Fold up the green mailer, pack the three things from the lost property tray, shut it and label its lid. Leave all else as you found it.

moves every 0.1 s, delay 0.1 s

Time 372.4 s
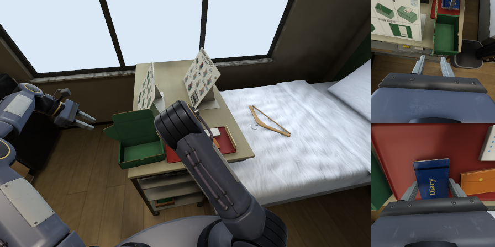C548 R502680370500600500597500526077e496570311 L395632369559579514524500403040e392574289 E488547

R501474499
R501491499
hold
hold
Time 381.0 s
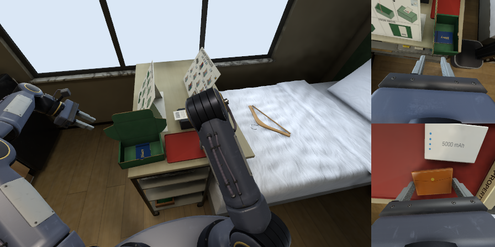C548 R533682374500600500594500534095e513569322 L395632369559579514524500403040e392574289 E488547

R500500499500500500496
R500499499
R501493499500500500506
R501484500
R501471500501500500506
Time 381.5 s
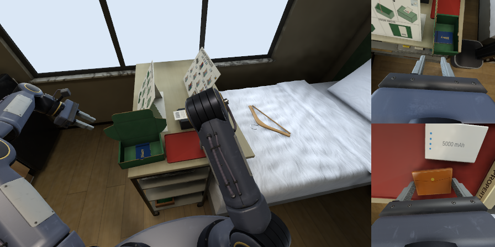C548 R533681374500600500594500534094e513568322 L395632369559579514524500403040e392574289 E488547

R501463499
R500474498500500500506
hold
R501500500
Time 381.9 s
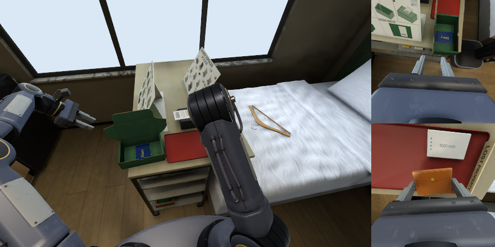C547 R533669374500600500594500534093e514561316 L395632369559579514524500403040e392574289 E488547

hold
R498498499500500501506
R482490497500501500500
R464482496500502500500e478498483
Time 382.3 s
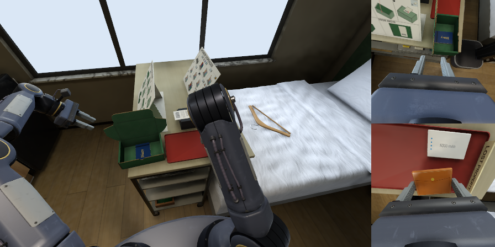C548 R532668374500600500594500533093e512560314 L395632369559579514524500403040e391574289 E488547

R456480495e475498481
R454480495500502500500e477498481
R455483494e480500483
R453486493500502500500e480503483
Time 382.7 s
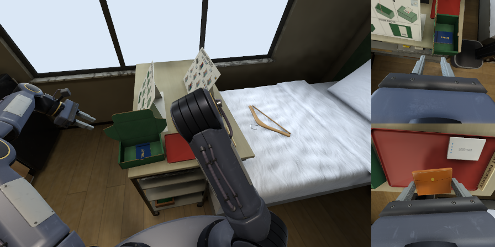C548 R512660372500600500595500531092e502560305 L395632369559579514524500403040e392574289 E488547

R453490493500502501500e480506486
R453494493500502501500
R452496492
R453498492500502500500
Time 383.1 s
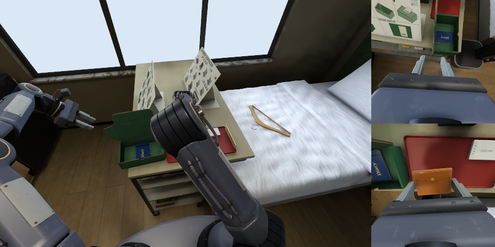C548 R493656370500600500596500528092e495561300 L395632369559579514524500403040e392574289 E488547

R452498492
R451498492500502501500e480516492
R452498492500502501500
R452499491500502500500
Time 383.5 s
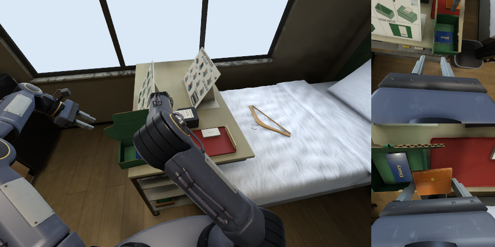C548 R472655367500600500597500525092e487566296 L395632369559579514524500403040e392574289 E488547

R452500491
R454504492
R462517494
R473532496e485529505
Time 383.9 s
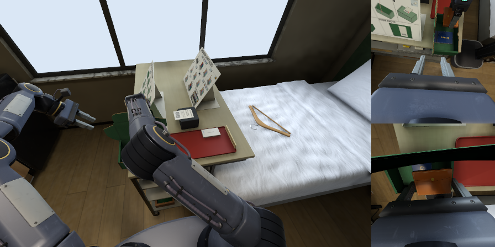C548 R450656364501600500597499524092e480574295 L395632369559579514524500403040e392574289 E488547

R486542499e487529506
R497544500e491525507
R502536500
R502522500
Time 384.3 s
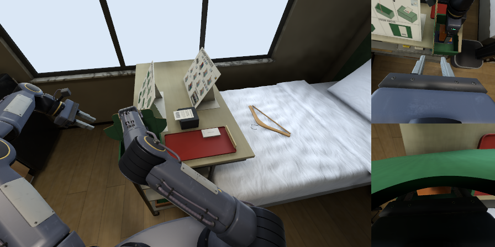C548 R443675363500600500597500524092e474588298 L395632369559579514524500403040e392574289 E488547

R501512499
R501507499500500500514
hold
hold
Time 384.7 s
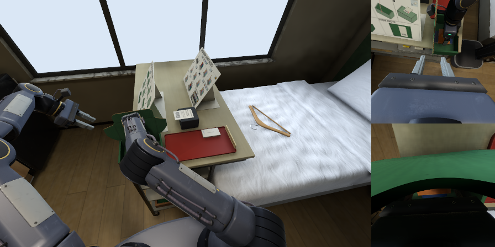C547 R442680363500600500597500524093e474589299 L395632369559579514524500403040e392574289 E488547

hold
hold
hold
hold
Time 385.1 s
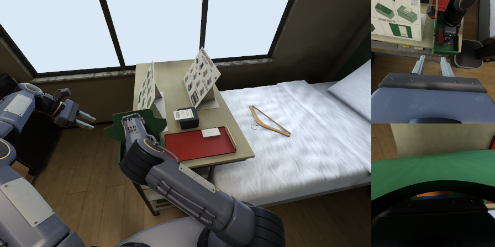C548 R443681363500600500597500524106e474590299 L395632369559579514524500403040e392574289 E488547

hold
R501478498
R502457498
R507449498
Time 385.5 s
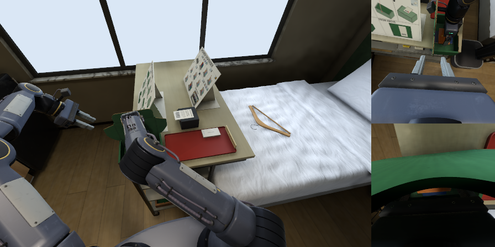C548 R443672363500600500597500524106e475584297 L395632369559579514524500403040e392574289 E488547

R516455500e510475493
R530468505500501500500e511478496
R542481508500501500503e514480501
R549490511500501500500e516482505
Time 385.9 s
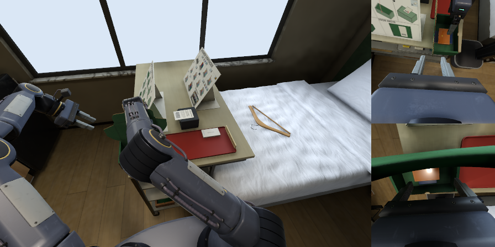C547 R452658364500600500597500523106e479576295 L395632369559579514524500403040e392574289 E488547

R549494511e516485508
R549495511500501500500e516486509
R549496511e517488510
R550495511e518489511
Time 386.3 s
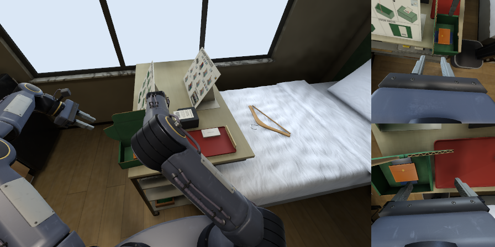C548 R476655370499600500598501522109e488566298 L395632369559579514524500403040e392574289 E488547

R551495511500501500500e519491513
R550496512
R548497513500501499500
R547500517
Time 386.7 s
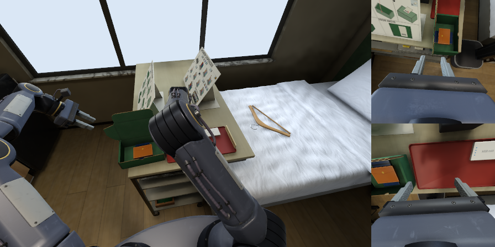C548 R497654375500600500598500520109e497562304 L395632369559579514524500403040e392574289 E488547

R546503520500501500500e518504523
R545505523e518508526
R544507524501501500500e519511527
R543508525e521513527
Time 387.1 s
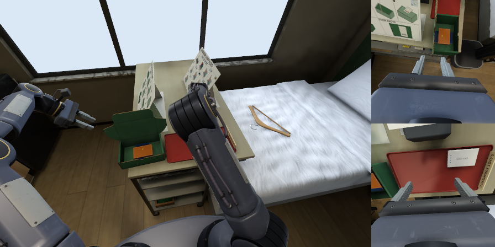C548 R514656384500600500598500519109e504564312 L395632369559579514524500403040e392574289 E488547

R542507525500501500500e522515528
R538506522500501500500e521515525
R534506519e519515521
R524504513
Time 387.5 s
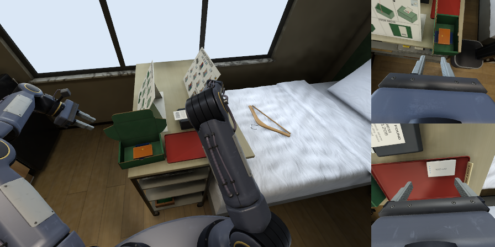C548 R532659394500600500598500518109e513569323 L395632369559579514524500403040e392574289 E488547

R513502507
R506500502
hold
hold
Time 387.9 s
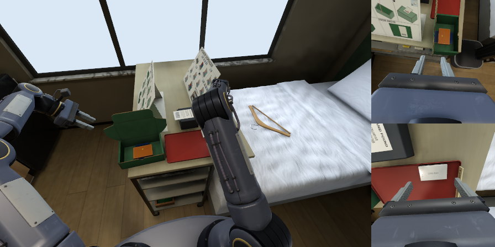C548 R537660397500600500598500518109e517572327 L395632369559579514524500403040e392574289 E488547

hold
R502520499
R503539499
R502541499
R501531499
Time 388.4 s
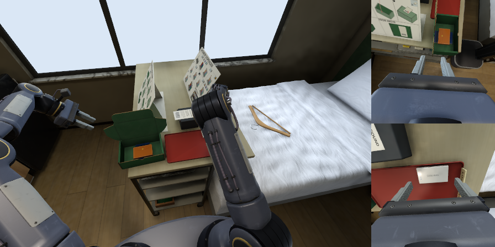C548 R538671397500600500598500518109e517578331 L395632369559579514524500403040e392574289 E488547

R501520498
R501509499
R500503499
hold
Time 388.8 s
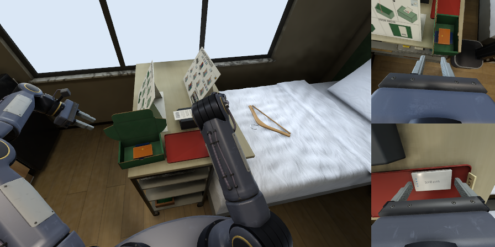C548 R538679397500600500598500518109e518581332 L395632369559579514524500403040e392574289 E488547

hold
R500501499
R499503499
R500505499
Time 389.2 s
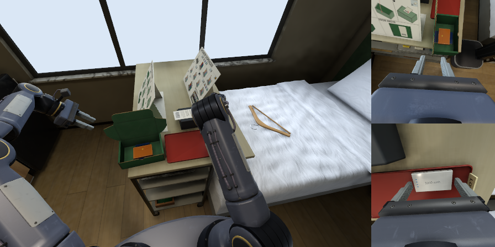C548 R537679397500600500598500518109e517581332 L395632369559579514524500403040e392574289 E488547

R501506499e497508503
R501506499
R500505499
hold
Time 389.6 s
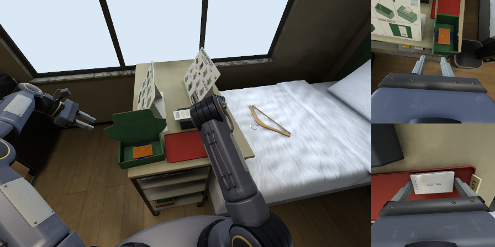C548 R537682397500600500598500518109e517583333 L395632369559579514524500403040e392574289 E488547

hold
R501499499500501500495
hold
hold
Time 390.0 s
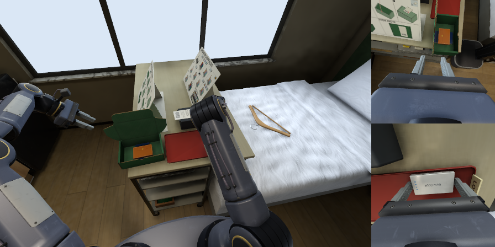C548 R537682397500600500598500517109e516583333 L395632369559579514524500403040e392574289 E488547

hold
R500499499500499500495
hold
R500498499500500500495
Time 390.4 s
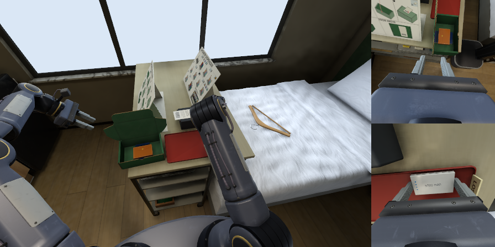C548 R537682397500600500598500518104e516583333 L395632369559579514524500403040e392574289 E488547

R501493499
R501484499
R501470499
R500462499500500500504
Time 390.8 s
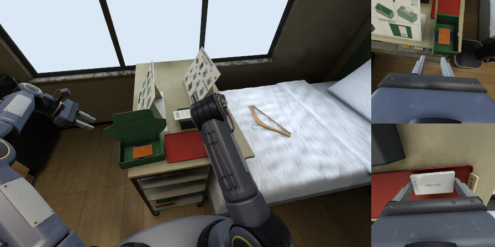C548 R537678397500600500598500518104e517581332 L395632368559579514524500403040e392574289 E488547

R501473499
R501490500
R501499500
hold
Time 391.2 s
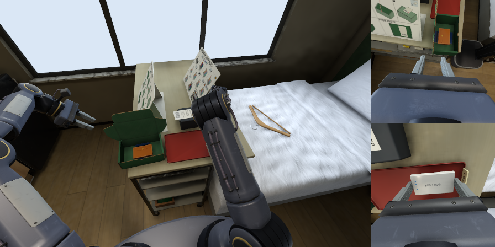C548 R537669397500600500598500518104e517576329 L395632369559579514524500403040e392574289 E488547

hold
hold
R483493489
R466486480500499500500e477485480
R460483476e474484476
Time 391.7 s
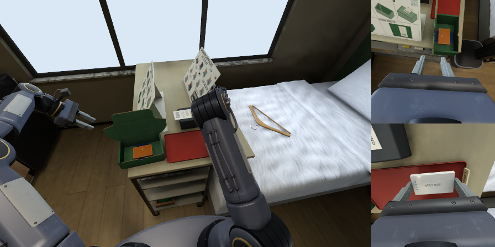C548 R532667394500600500598500518104e512572325 L395632368559579514524500403040e391574288 E488547

R461484476500499500500e477486475
R462484476e479487475
R461484477500499501500e481489475
R459486478e481492477
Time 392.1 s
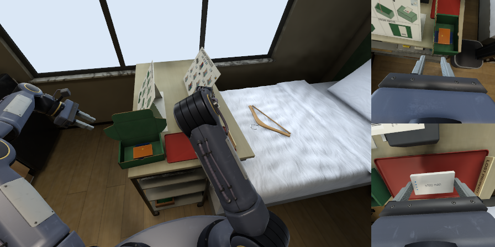C548 R517661385500600500598500519104e505567316 L395632369559579514524500403040e392574289 E488547

R459490480500499500500
R457493482
R455495484500499500500
R455496486500498500500
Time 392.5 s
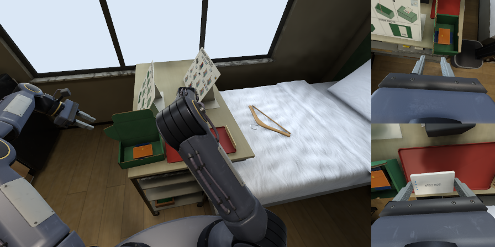C548 R498657377500600500598500520104e497564306 L395632369559579514524500403040e392574289 E488547

R455497486e481509488
R456498487e481511489
R455498487500499501500e482512491
R454498487
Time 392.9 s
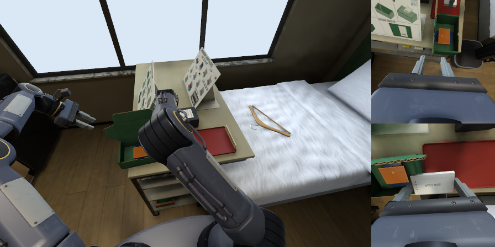C548 R475656371500600500597500522104e487568298 L395632369559579514524500403040e392574289 E488547

R454498487500499500500
R454499487
R457502488
R462511489
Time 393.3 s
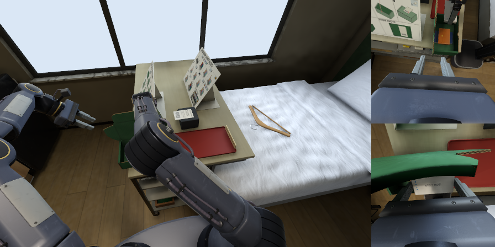C548 R454656365501600500597499523104e481574295 L395632369559579514524500403040e392574289 E488547

R468523491e485525502
R482535496500500501500e487527504
R495542499
R501535500
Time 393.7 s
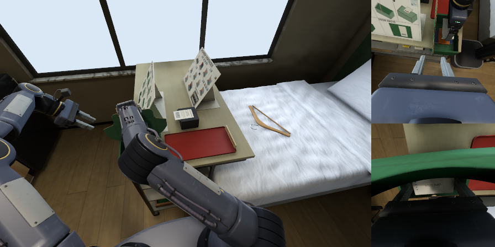C548 R442668363500600500597500524104e475584297 L395632369559579514524500403040e392574289 E488547

R502522499
R501511499
R501507499500500500510
hold
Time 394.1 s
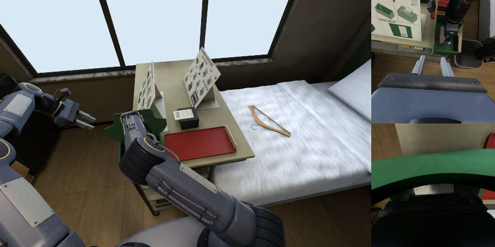C548 R442677363500600500597500524104e474588298 L395632369559579514524500403040e392574289 E488547

hold
hold
hold
hold
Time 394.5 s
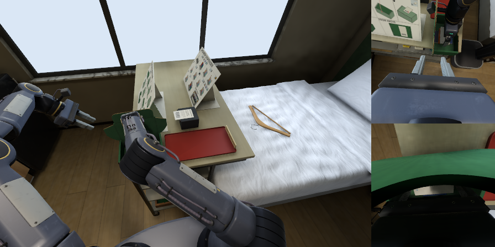C548 R442678363500600500597500524110e474588298 L395632369559579514524500403040e392574289 E488547

hold
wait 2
R501488499
R502476499
R502472498
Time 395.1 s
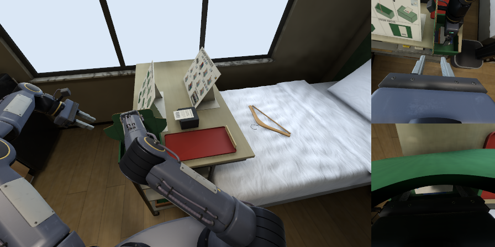C548 R442674363500600500597500524110e475587298 L395632369559579514524500403040e392574289 E488547

R502473498500499501500
R504474499502493503500e505484494
R508474499503488504500e508479492
R512475500503485506500e513475494
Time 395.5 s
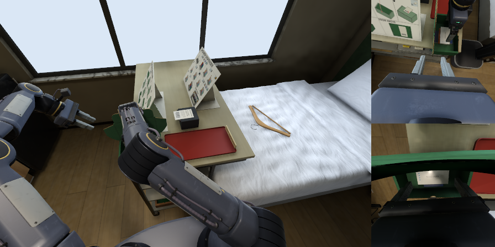C548 R444661362496600502594503533110e478577294 L395632369559579514524500403040e392574289 E488547

R517479502503484506500
R521483504504484506500
R523485504504483506500
R524487504504483507500
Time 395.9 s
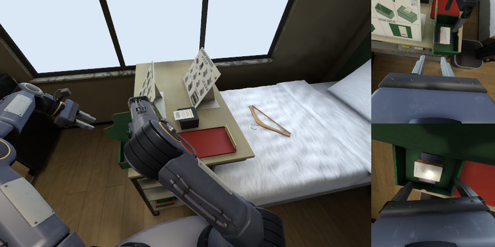C548 R451654364487599505584508553110e484568293 L395632369559579514524500403040e392574289 E488547

R524488504504484506500
R525488504504484506500
R524488504504483506500
R524488504504483506500
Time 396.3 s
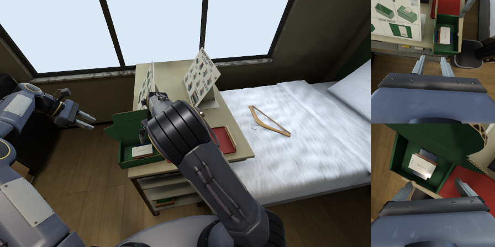C548 R462649366475597506565512575110e500555296 L395632369559579514524500403040e392574289 E488547

R525488504503484506500e528487509
R525487504503484506500e528489510
R524488504504484506500e529491510
R524488505504483507500e529493511
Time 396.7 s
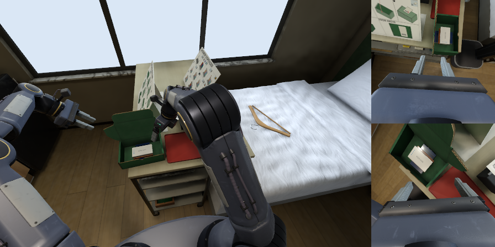C548 R471644368466594504545513588110e509551299 L395632369559579514524500403040e392574289 E488547

R523487507503483507495
R520487511503484506500
R517487515504484506500
R510488518504484506495
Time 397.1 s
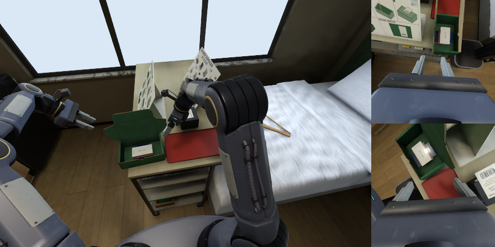C548 R481638373455589498517510598105e524549306 L395632369559579514524500403040e392574289 E488547

R505488522504483506500
R500490523504484506495
R497491524504484507500
R497492521503485506495
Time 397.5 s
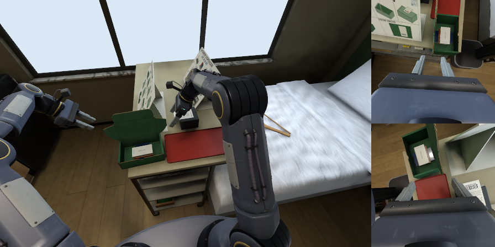C548 R481634383448585491491505599095e527556316 L395632369559579514524500403040e392574289 E488547

R498493518503487505500
R498494512502492504495
R499496506501496503500
R500498502501498501495
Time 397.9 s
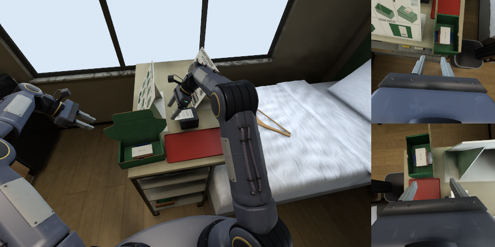C548 R480632389445582486477501597085e528563323 L395632369559579514524500403040e392574289 E488547

hold
R501500499500500500495
hold
R501499499500500500495
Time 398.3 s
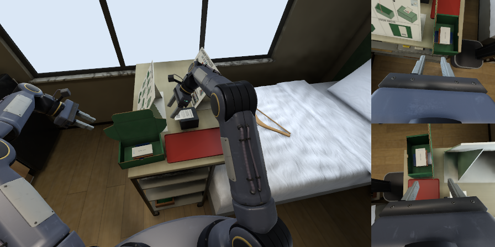C548 R480632390445582486476501597075e528563323 L395632369559579514524500403040e392574289 E488547

hold
R500499499500500500495
hold
R501500499500500500495
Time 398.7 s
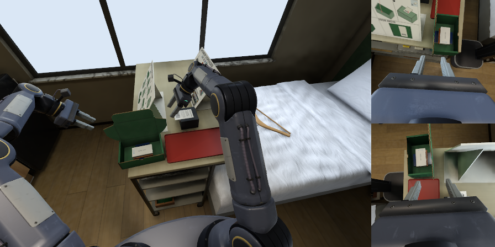C548 R480631390445583486476501597065e528563323 L395632369559579514524500403040e392574289 E488547

hold
R501499499500500500495
R501499499
R501499499500500501495
